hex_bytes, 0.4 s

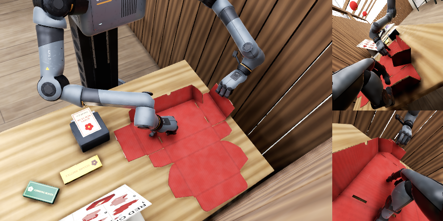R 148 1042 543, 6 100 1, 93 -6 36, 72, tips 16 -17 118, 28 99 125, 6 44 75, -13 40 67. L 401 976 712, -6 97 -23, 77 19 61, 3, tips 18 -25 107, 24 -45 106, 6 -44 71, -13 -41 63. Base. Camera 1055, 12 84 52, 99 -14 0

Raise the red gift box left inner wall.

80080080080080080065C800800800800800800800800800800800800800800800800800800FF78027E28007FD80E801800800800800800800800800800
